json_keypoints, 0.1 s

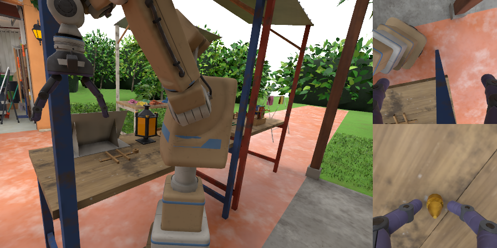R -22 -711 21, 0 0 -100, -97 26 0, 35, tips 0 -26 146, 0 25 147. L 315 283 406, 0 0 -100, 82 57 0, 126, tips 0 75 146, 0 -74 147. Base. Camera 47 732 515, -4 -97 -24, -100 2 9
{"right": {"points": [-21.3, -711.3, 141.4, 4.9, -718.3, 21.3, -48.1, -704.2, 21.5], "thumb": [0.0, -26.2, 146.3], "index": [0.0, 25.2, 146.6]}, "left": {"points": [315.0, 282.8, 526.5, 375.1, 324.7, 406.5, 255.4, 240.9, 406.4], "thumb": [0.0, 75.0, 146.2], "index": [0.0, -74.0, 146.6]}, "base": [0.0, 0.0, 0.000]}

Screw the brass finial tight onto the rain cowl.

{"right": {"points": [-21.5, -711.5, 137.3, 4.8, -719.0, 17.3, -48.5, -704.9, 17.4], "thumb": [0.0, -26.5, 146.3], "index": [0.0, 25.1, 146.8]}, "left": {"points": [314.8, 283.0, 526.5, 374.9, 324.7, 406.5, 255.1, 241.0, 406.4], "thumb": [0.0, 75.0, 146.1]}}
